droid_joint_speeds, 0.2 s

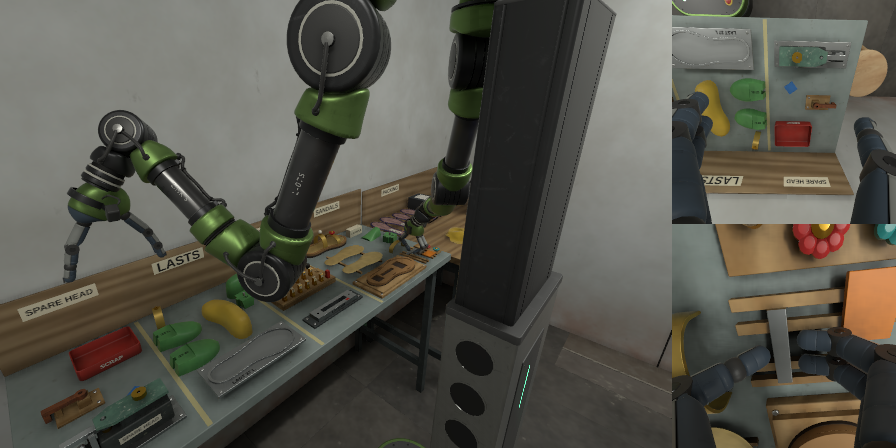R joints 52 20 47 42 -49 104, 436 -591 829, 0 0 -100, -100 0 0, 22, tips 0 -20 129, 12 19 130, -12 19 130. L joints 29 15 122 -35 -109 -143, 433 480 1211, 0 0 -100, 7 100 0, 126, tips 0 75 145, 12 -74 147, -12 -74 147. Torso joints 816. Base. Camera -261 584 1504, 66 -66 -37, -71 -70 -2

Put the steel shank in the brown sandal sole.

[0.00, 0.01, -0.02, 0.01, 0.01, -0.01, 0.86, 0.000, 0.021, 0.000, 0.000, -0.021, -0.001, 0.000, -0.021, -0.001, -0.01, 0.00, 0.00, -0.01, 0.00, 0.00, 0.00, 0.000, 0.000, 0.000, 0.000, 0.000, 0.000, 0.000, 0.000, 0.000, 0.000, 0.000, 0.000, 0.00]
